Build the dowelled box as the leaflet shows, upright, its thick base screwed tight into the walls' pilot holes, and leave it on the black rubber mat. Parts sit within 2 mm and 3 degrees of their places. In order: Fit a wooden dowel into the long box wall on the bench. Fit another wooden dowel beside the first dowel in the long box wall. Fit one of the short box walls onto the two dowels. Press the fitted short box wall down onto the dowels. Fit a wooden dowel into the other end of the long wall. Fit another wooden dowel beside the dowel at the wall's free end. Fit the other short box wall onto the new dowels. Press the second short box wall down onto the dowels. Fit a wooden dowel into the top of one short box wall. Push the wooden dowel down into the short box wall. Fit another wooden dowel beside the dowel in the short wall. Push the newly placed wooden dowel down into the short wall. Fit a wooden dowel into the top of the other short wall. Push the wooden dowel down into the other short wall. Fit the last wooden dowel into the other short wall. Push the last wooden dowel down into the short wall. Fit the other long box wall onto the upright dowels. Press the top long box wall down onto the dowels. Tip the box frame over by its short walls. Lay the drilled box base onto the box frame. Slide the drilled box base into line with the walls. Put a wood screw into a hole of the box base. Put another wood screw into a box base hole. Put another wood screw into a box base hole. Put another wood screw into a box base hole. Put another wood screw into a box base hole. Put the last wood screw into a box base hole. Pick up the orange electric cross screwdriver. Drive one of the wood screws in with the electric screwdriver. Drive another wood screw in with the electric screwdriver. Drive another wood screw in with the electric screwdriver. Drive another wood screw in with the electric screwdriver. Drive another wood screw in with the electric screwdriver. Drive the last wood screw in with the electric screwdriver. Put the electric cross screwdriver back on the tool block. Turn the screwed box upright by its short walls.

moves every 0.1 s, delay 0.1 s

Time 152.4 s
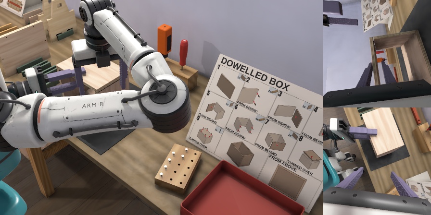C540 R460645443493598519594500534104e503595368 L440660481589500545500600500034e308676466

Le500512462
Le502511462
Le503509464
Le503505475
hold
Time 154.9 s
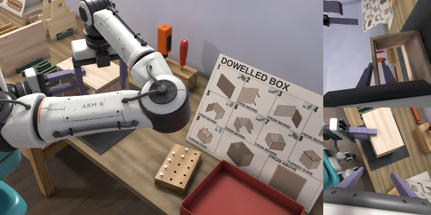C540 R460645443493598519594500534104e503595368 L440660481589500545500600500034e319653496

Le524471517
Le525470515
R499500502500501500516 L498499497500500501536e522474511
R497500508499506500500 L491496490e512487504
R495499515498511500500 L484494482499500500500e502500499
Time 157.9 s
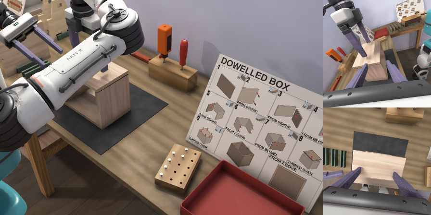C540 R444653489500600501576500436120e480588422 L411655498576549457444517419070e293592503

L502513510487504512500e529509512
L503515511487504512500e532510511
L504516513488504512500e537511511
L505518514488504513500
L506520515488503513500
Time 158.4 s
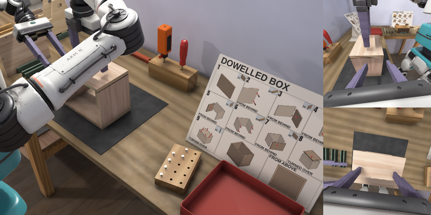C540 R444653489500600501576500436120e480588422 L412662503562552440437486423070e310597509

L507522517489503514500
L508522517491503513500
Re500500500 L508518514494502511500e545528496
L507515511496501510500
L505514510497501509500
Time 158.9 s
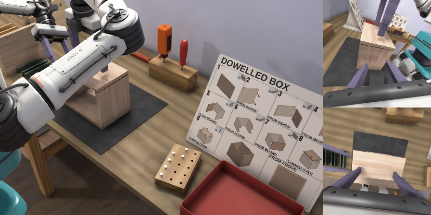C540 R444653489500600501576500436120e480588422 L416673512544552426440455433070e337609510

L508511504498501507500
L513506495499501505500
L511502493500501503500
L505501497501500501500
hold
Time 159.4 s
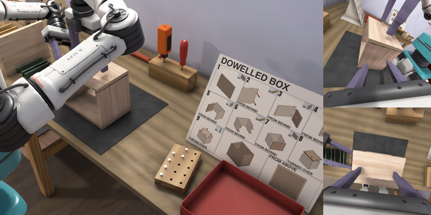C540 R444652489500600501576500436120e480588422 L421677511537554424444447436070e353618505

hold
hold
hold
hold
R500506500499501500500
R501512500
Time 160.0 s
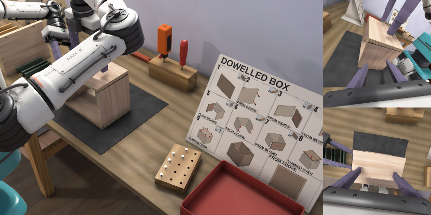C540 R444653489500600500576500435120e480588422 L421677511537554424444448435070e352617505

R501515500
R500515500
R500514500
R500519500500501501500
R500520500502501503500
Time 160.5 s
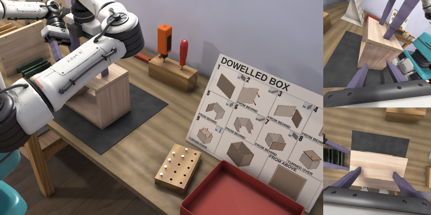C540 R444657489500600500576500435120e480590423 L420677511537554425444448435070e352617505

R500520500504501506500
hold
hold
R499521500498500499500
R499521500494500495500
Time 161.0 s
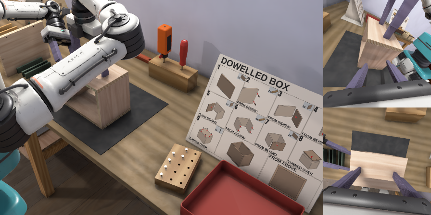C540 R444657489500600500576500435119e481591422 L420677511537554425444448435070e352617505

R500521499495501496500
Re495504506 L501501503
R501522499498500499500
R501522499499500501500
R501521499499500500500
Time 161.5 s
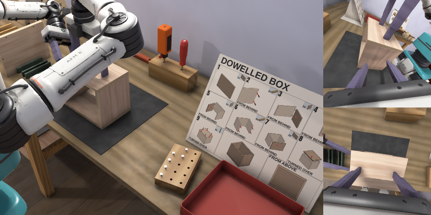C540 R444657489500600500576500435119e480590423 L420676511537554425444448435070e353618505

R500520499
R500513500
R500506500
R500504499
hold
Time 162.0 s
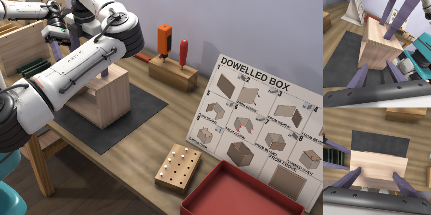C540 R444657489500600500576500435119e480590423 L421677511537554424444448435070e352618505

hold
hold
hold
Re502507501
Re503519502
Re503529504
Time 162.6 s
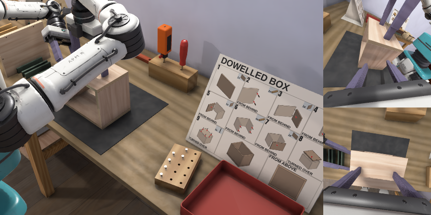C540 R444657489500600500576500435120e480591423 L421677511537554424444448435070e352617505

Re502532504
R500504500e500533503
Re497533505 Le499502500
Re494533506
Re493532505 Le501499499
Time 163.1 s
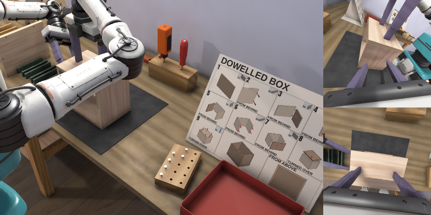C540 R444657489500600500576500435120e480607425 L421677511537554424444448435070e352618505

Re490531505
Re489527505
hold
Re496509501
hold
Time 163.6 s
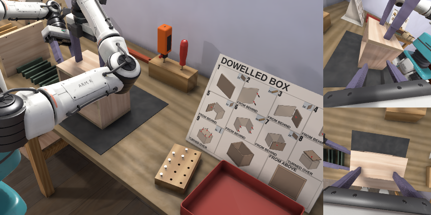C540 R444657489500600500576500435120e476620428 L421677511537554424444448435070e352618505

hold
R500502499500500500460
R500493499501499501460
R500483499502497502460e507486497
R502482498506492503460e517482488
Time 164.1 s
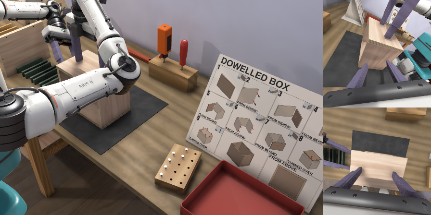C540 R444655489499600501576501436103e476620428 L421677512537554424444448435070e352618505

R504489496509488505477e525487478
R507494493511487507500e529491470
R509495491511487507500e530493465
R511495489511486507500e526501464
R513495487511486507500e522509463
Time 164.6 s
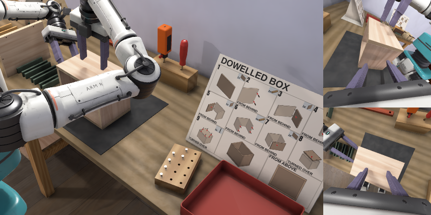C540 R447650485487598517588519456070e489613415 L421677511537554424444448435070e352618505

R516496485511487507500
R518496485511487507500
R519497484510486507500
R520499483510486507500
R521502483511487507500e507517460
